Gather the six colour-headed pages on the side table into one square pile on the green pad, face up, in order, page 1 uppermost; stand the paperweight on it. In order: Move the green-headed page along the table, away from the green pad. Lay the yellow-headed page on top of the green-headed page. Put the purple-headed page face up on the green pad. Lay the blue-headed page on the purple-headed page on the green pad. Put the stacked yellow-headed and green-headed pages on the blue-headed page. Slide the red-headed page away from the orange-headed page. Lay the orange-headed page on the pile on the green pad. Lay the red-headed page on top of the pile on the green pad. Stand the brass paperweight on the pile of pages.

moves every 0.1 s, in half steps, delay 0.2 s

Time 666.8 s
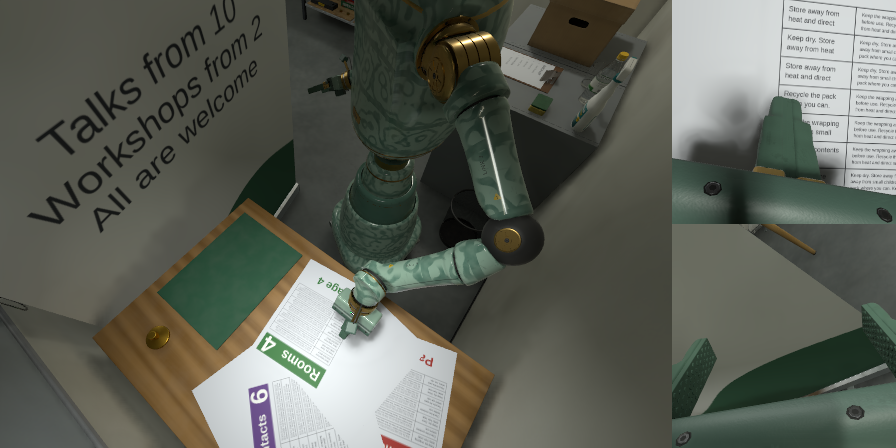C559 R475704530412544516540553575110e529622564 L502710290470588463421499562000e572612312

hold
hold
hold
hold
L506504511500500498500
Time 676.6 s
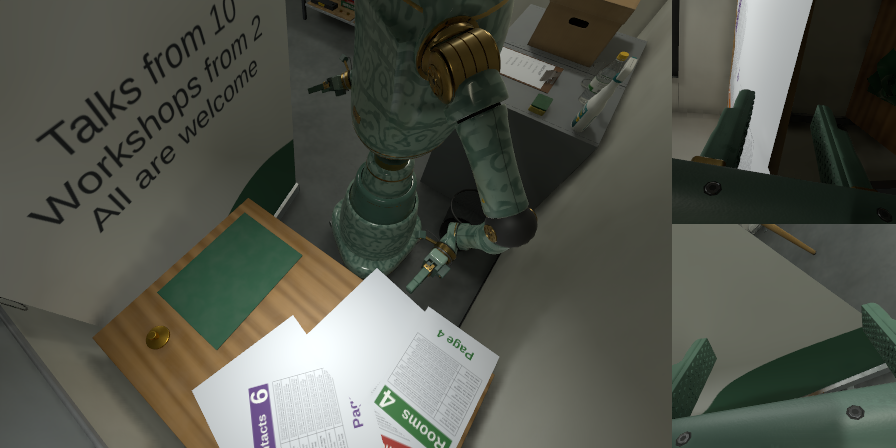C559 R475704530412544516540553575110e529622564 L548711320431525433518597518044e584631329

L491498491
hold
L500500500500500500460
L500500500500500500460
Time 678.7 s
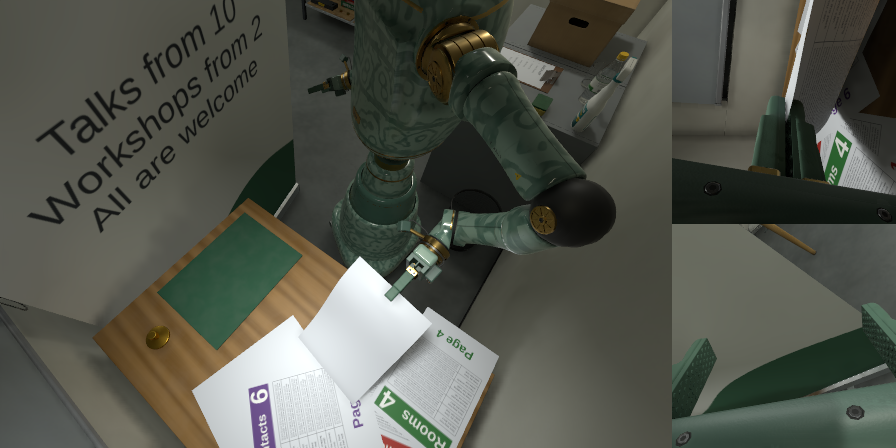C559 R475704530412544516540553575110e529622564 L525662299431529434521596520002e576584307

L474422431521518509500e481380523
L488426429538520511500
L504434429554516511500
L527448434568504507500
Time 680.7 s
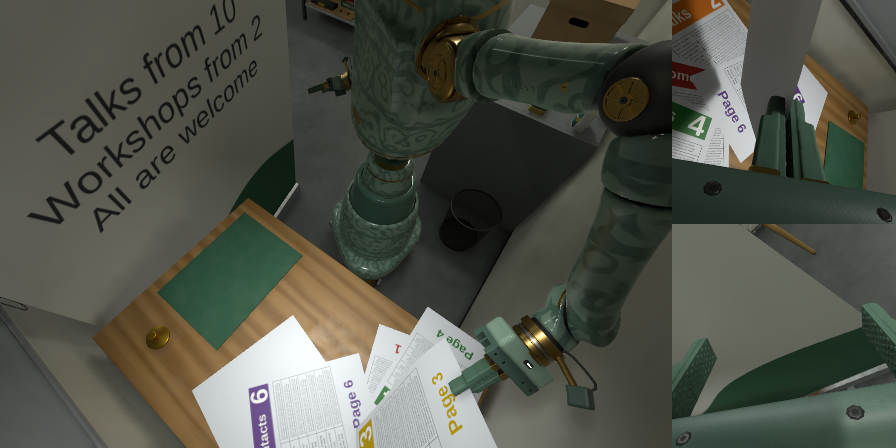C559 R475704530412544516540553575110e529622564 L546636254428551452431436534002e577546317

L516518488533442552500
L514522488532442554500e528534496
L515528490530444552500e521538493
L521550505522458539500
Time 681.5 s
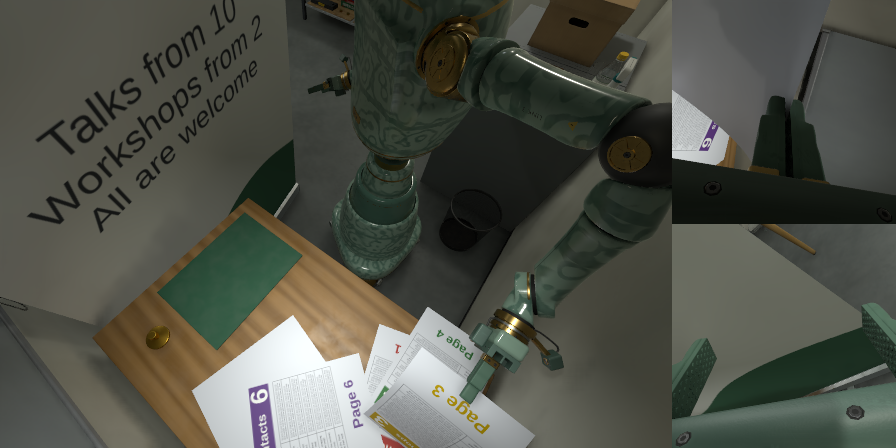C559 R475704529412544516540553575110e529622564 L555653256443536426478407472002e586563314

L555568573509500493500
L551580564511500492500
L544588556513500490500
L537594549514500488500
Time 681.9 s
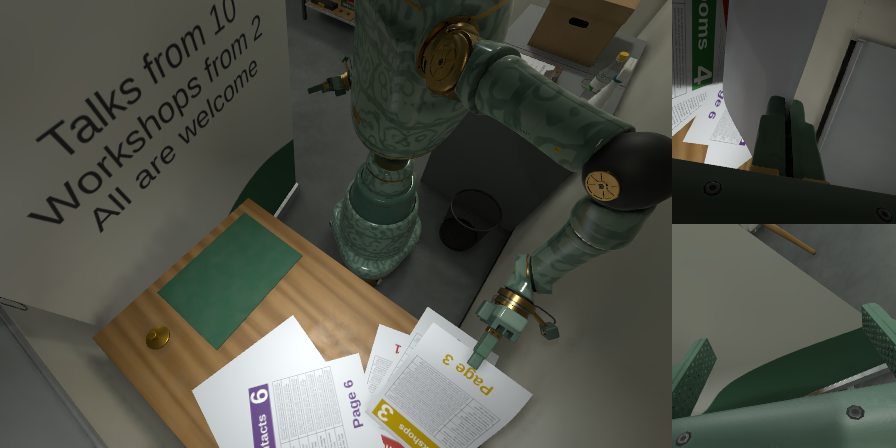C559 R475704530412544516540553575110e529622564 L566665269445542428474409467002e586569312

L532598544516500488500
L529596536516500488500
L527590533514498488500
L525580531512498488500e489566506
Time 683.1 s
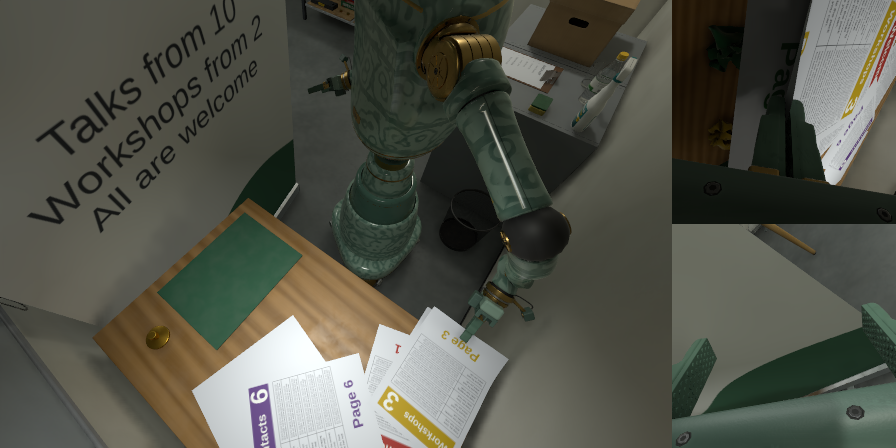C559 R475704530412544516540553575110e529622564 L580707288453564440460424449002e577606311

L487498510
L489500508
hold
hold
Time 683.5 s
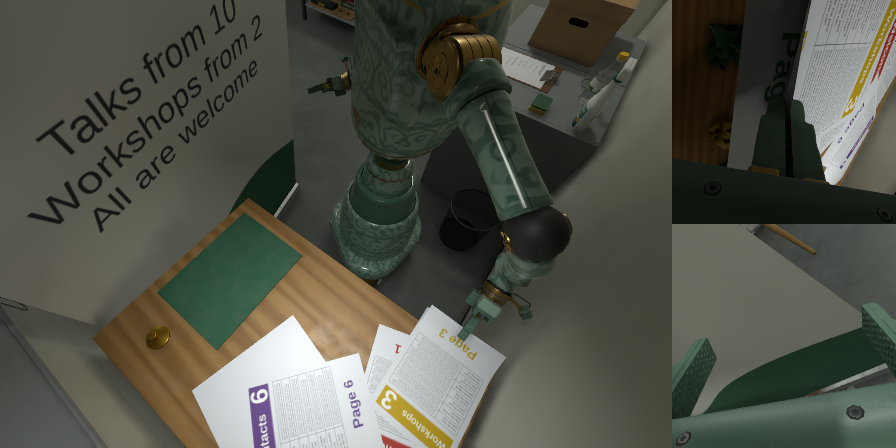C559 R475704530412544516540553575110e529622564 L578707289453564440460424449002e577605311

hold
L500498502500500500511
hold
hold
hold
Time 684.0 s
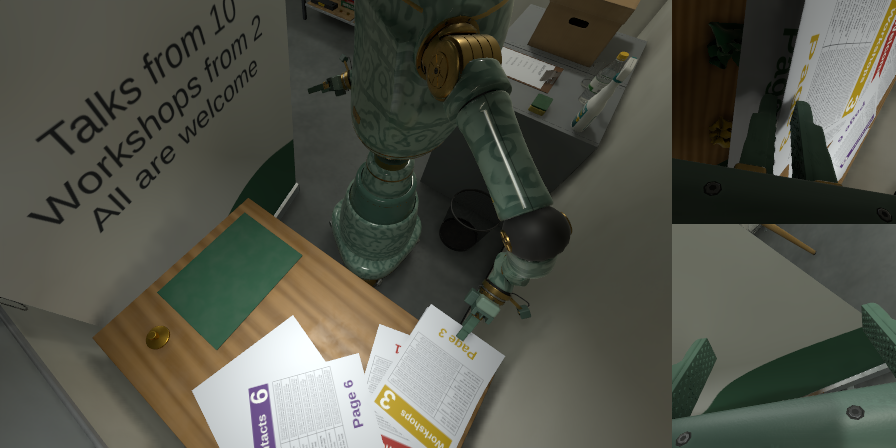C559 R475704530412544516540553575110e529622564 L578707289453564440460424449013e577605311

L510498511
L525496531
L534480544502500500500
L532452542506500497500
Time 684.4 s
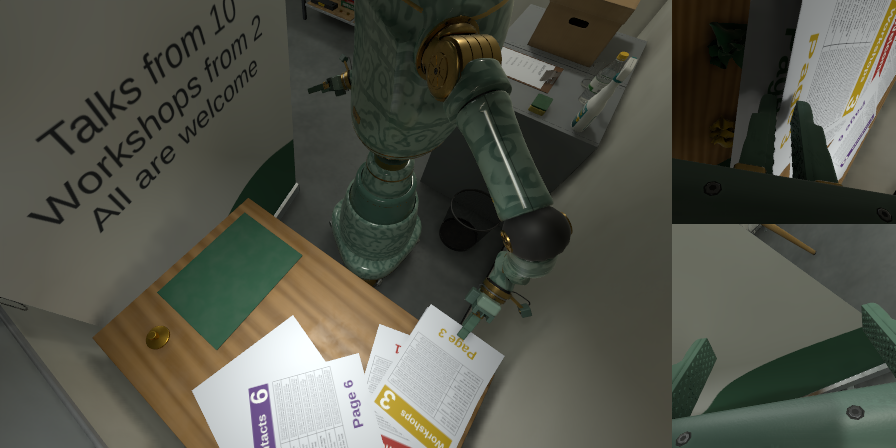C559 R475704529412544516540553575110e529622564 L580706292453564440460424449013e578606311

L505438523507500493487
L462444501509502491500
L425466480511504492500
L403488469511504492500
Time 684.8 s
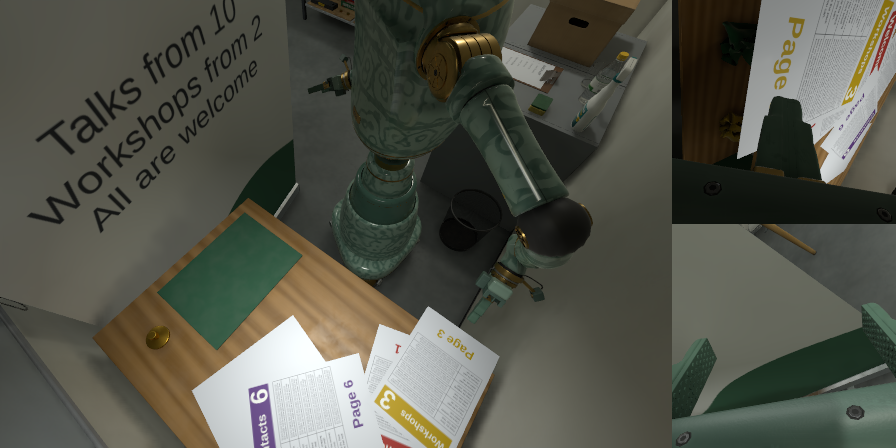C559 R475704530412544516540553575110e529622564 L581696297456569443457428446000e579593309

L394504464509504493500
L392508463509504493500
L392508463509504493500
L392508463509504493500
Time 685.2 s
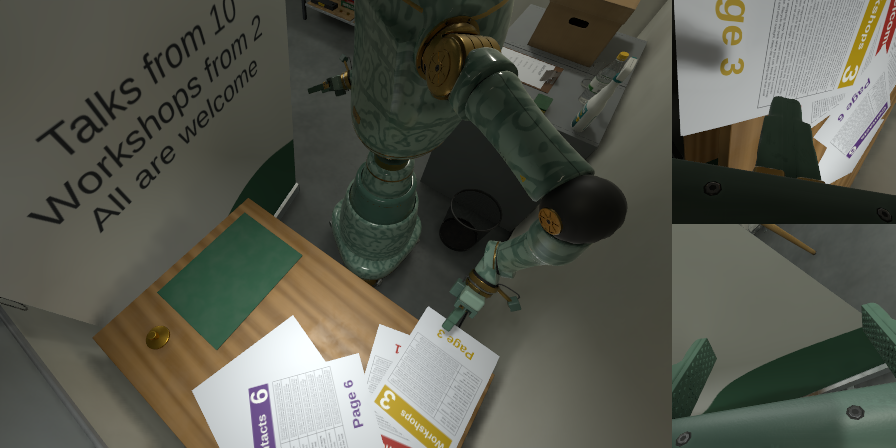C559 R475704530412544516540553575110e529622564 L560696290459575449452434442000e579583308

L392510465509502493500
L394510464509502491500
L394508464509504491500
L394508464509504493500
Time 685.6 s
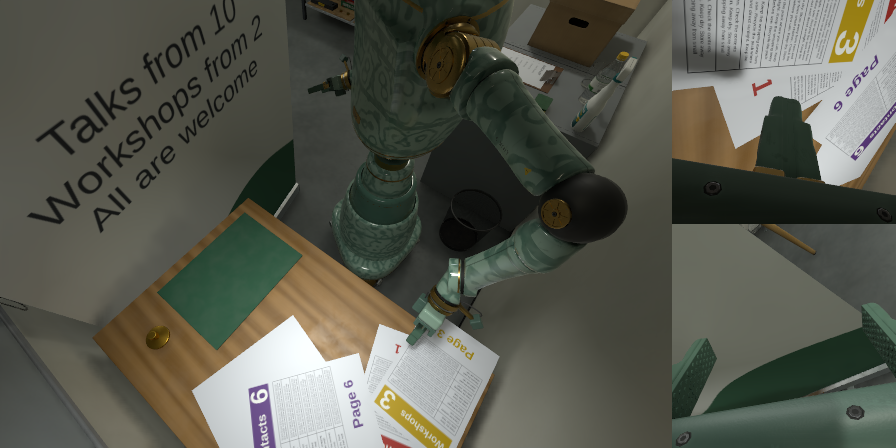C559 R475704530412544516540553575110e529622564 L541697284462580454448440439000e578582308

L394508464509504493500
L394508464509502491500
L394508464509502491500
L396512466509504491500
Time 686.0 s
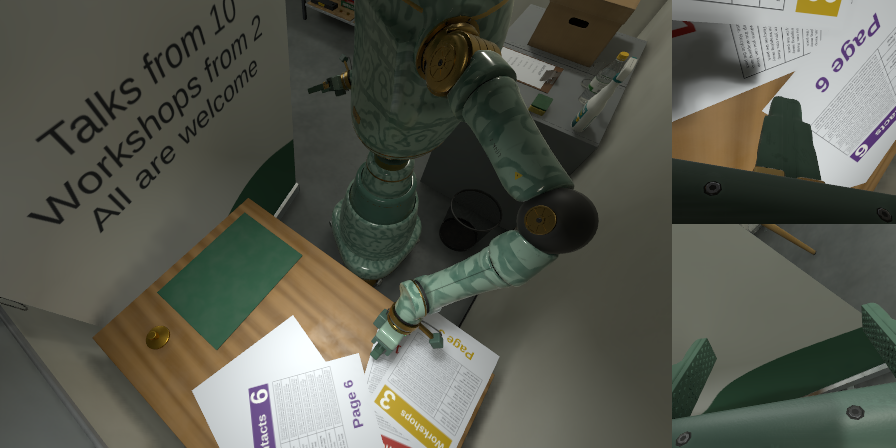C559 R475704530412544516540553575110e529622564 L518699276465585461443447437000e574589307

L416524473507504493500
L449546485
L481554495502502498500
L500546498e471528506
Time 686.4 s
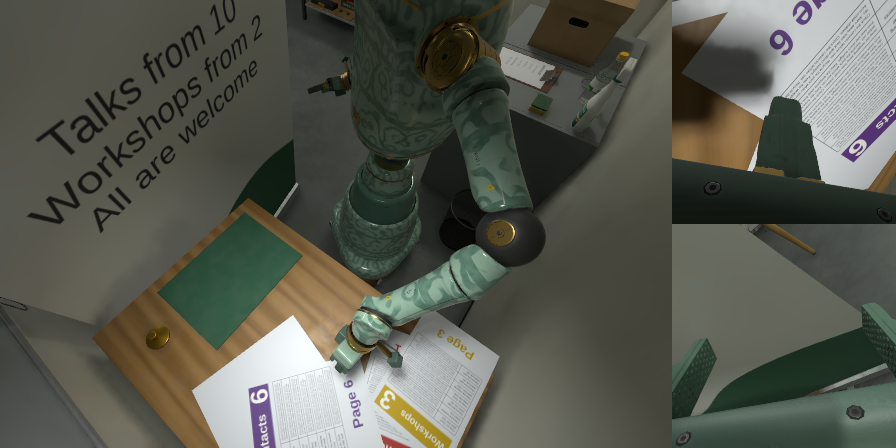C559 R475704530412544516540553575110e529622564 L498705269469589467439454435000e560603307

L504528501e484514504
hold
hold
hold
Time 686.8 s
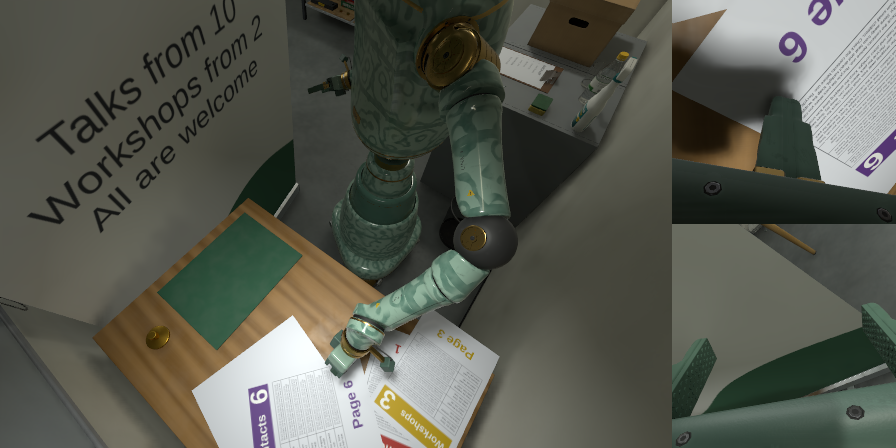C559 R475704530412544516540553575110e529622564 L497710269469589467439454435000e557607308

L490508528502492498500
L477508556502482498500
L464506578500478500500
L463506582500476500500
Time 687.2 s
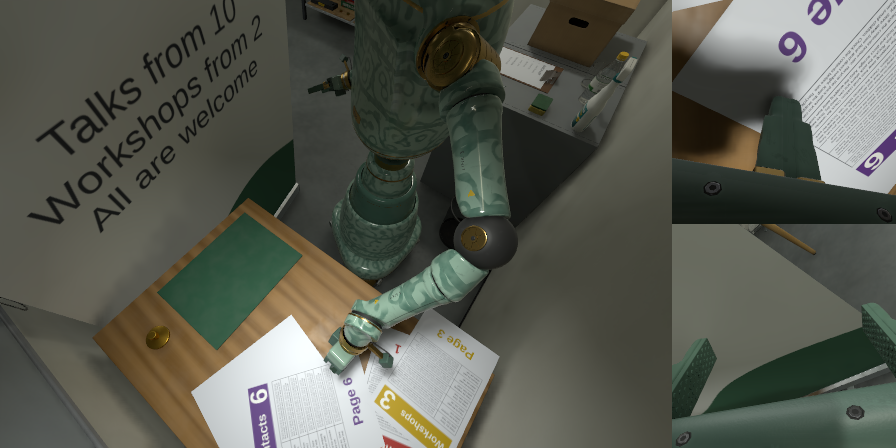C559 R475704530412544516540553575110e529622564 L496710272470589466441455433000e557607308

L462506586500474500500
L464506588500474500500
L470506591500474500500
L481506594502472500500
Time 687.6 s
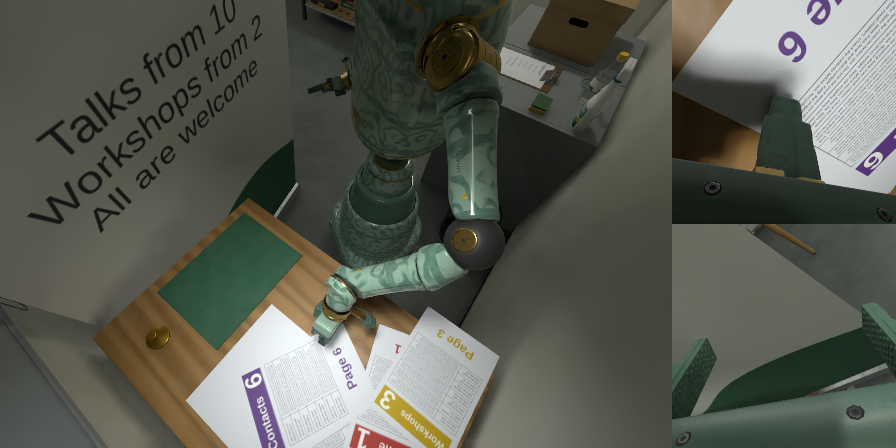C559 R475704530412544516540553575110e529622564 L487710290477589460456454423000e553613310

L493506596502472500500
L505506596502472500500e476532517
L517506595500470500500
L527506593500470500500
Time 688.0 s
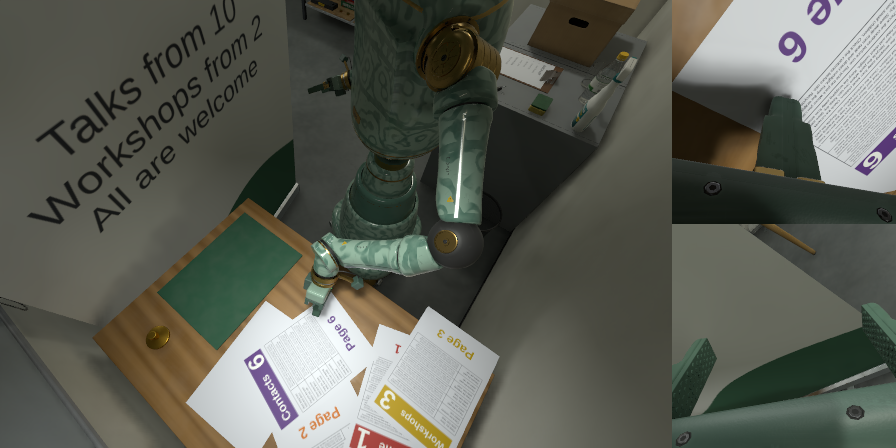C559 R475704530412544516540553575110e529622564 L485710309485589457472454416000e548619313

L531506595502472500500
L533506592502472498500
L530506583502474498500
L526502569500480500500
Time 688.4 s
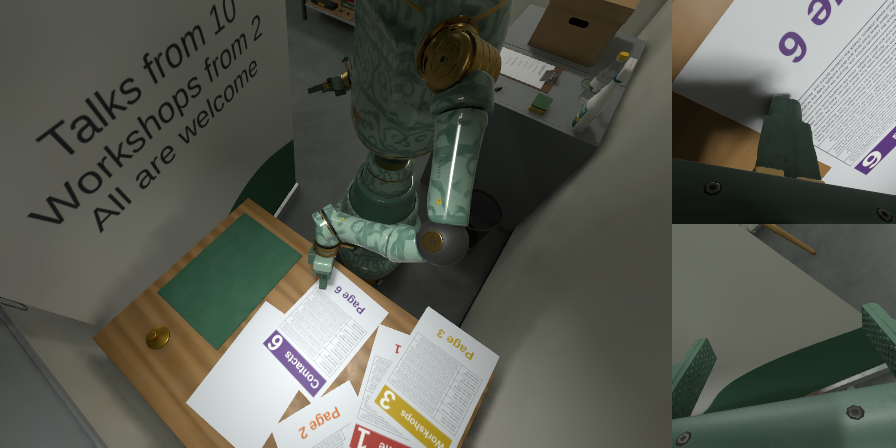C559 R475704530412544516540553575110e529622564 L489710325493589455488454412000e547625317

L524480543496490501500
L527458516490504503500
L541464504477518507500e525490490
L559486504463530511500
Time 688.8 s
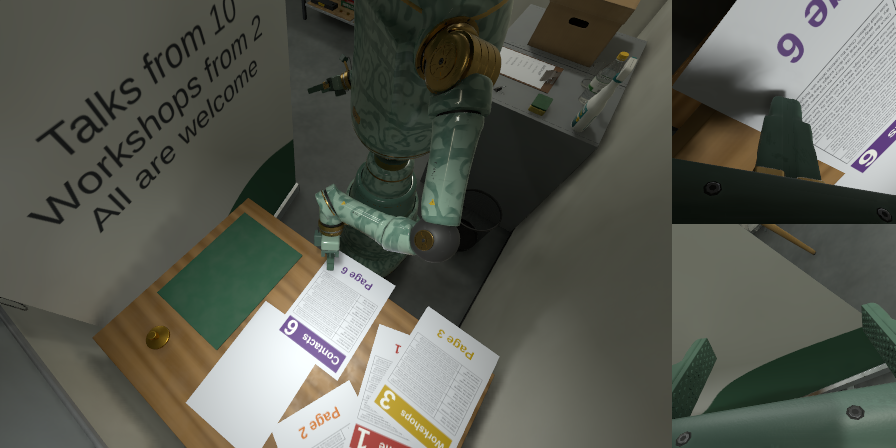C559 R475704530412544516540553575110e529622564 L495706337497587451496451413000e547630320

L568498507457534512500
L568500509455536512500
L566500511456536514500
L566500513456536514500
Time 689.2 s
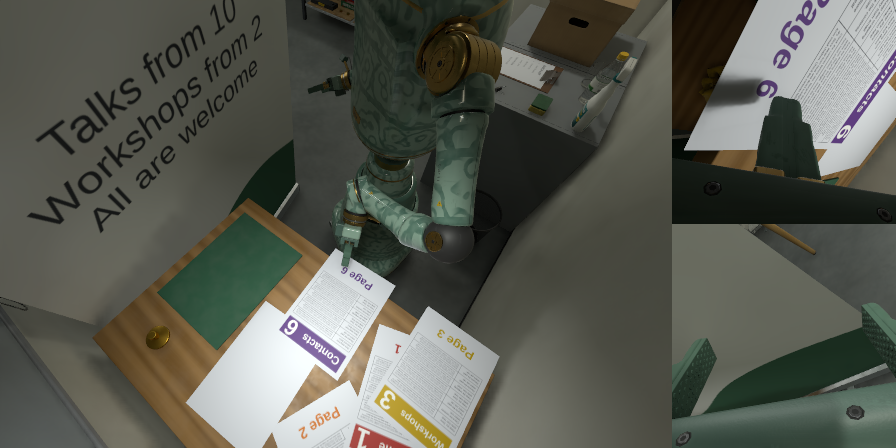C559 R475704530412544516540553575110e529622564 L507705338477570432483428432000e555632322

L567506517456534514500
L562516524456530516540
L549528530460520518540
L533534532468508517535
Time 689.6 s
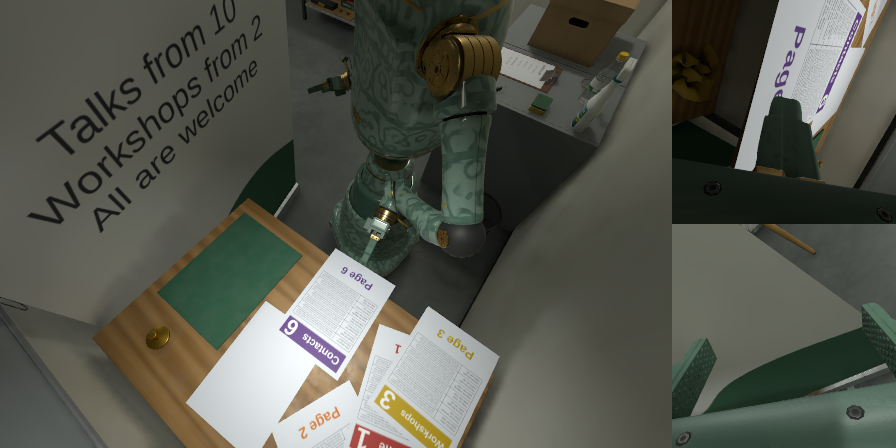C559 R475704530412544516540553575110e529622564 L521706341453542423479409463009e564639329

L517524520483502510500
L507510507494500503500
hold
hold
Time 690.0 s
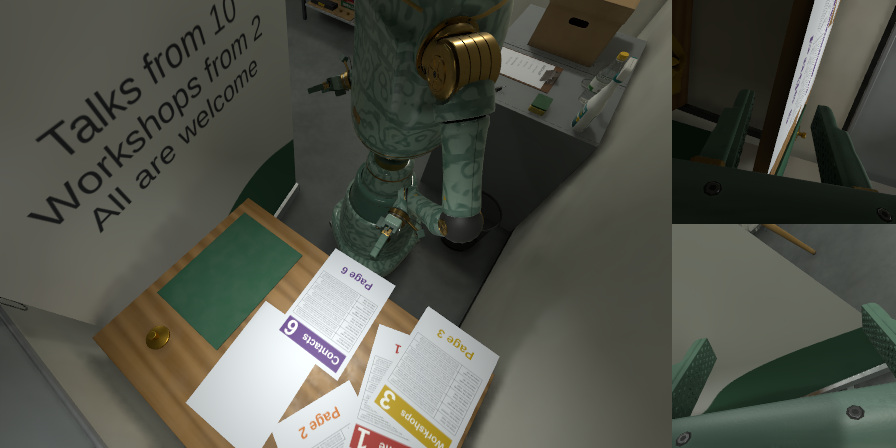C559 R475704530412544516540553575110e529622564 L525711346447526419486403478044e567647340

hold
hold
L488498484e484494486
L477498467e472488476
L468498456500502500500
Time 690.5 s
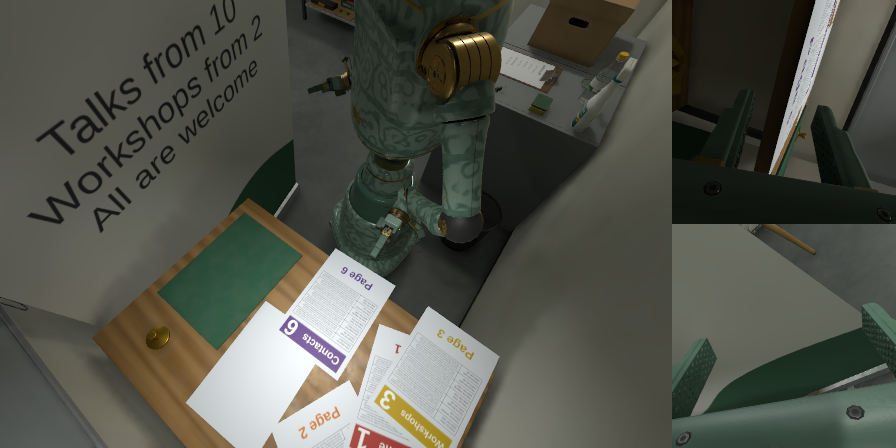C559 R475704530412544516540553575110e529622564 L525711346447527419485404478044e566646339

L467498454
L470498458500502500500
L475498465
L485500480
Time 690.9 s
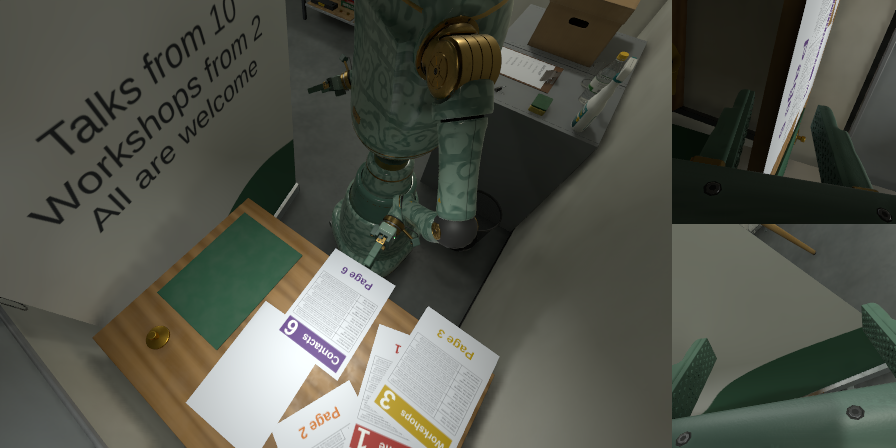C559 R475704530412544516540553575110e529622564 L519711336446526420485404478044e561643333

L493500491
hold
L500498500500500500460
L502498502500500500460
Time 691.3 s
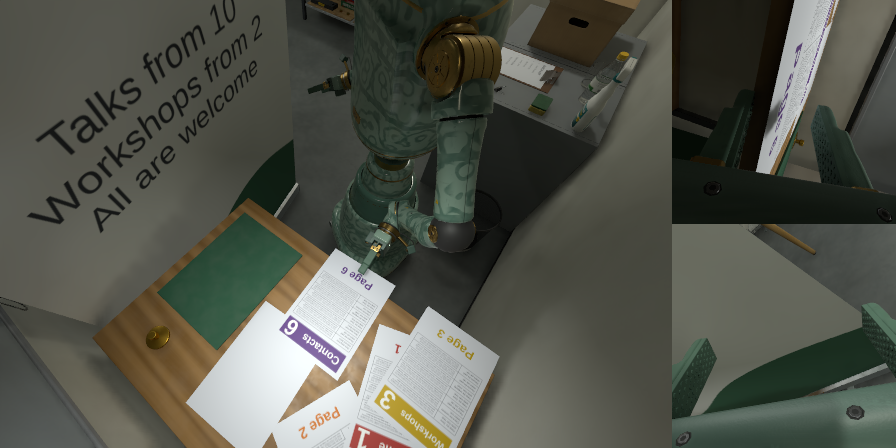C559 R475704530412544516540553575110e529622564 L516711333446526420485404478044e559642331

L502500502500500500470
hold
L500500500
hold
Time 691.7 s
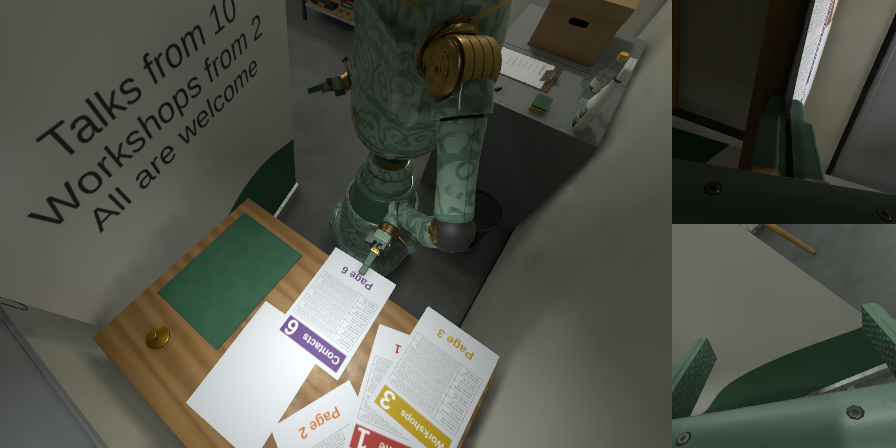C559 R475704530412544516540553575110e529622564 L516711333446526420485404478002e559642332

hold
L495468493
L490434485502500500500
L487408480e510444444
L485396476500500500500e510436444
L480390471500500500500e511428446
